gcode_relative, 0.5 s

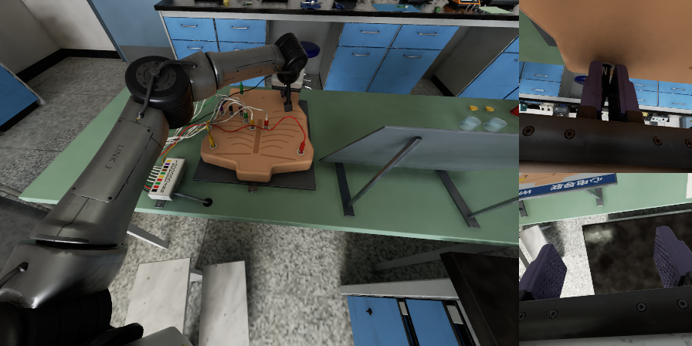R 584 -398 399, 37 21 -91, 50 -87 0, 94. L 771 284 78, 48 18 -86, -35 94 0, 11. Camera 220 39 429, 47 31 -83, 55 -84 0

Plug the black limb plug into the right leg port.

T2 G91 G1 X-35.5 Y-6.9 Z97.3 A0.0 B0.0 C0.0 S51.2
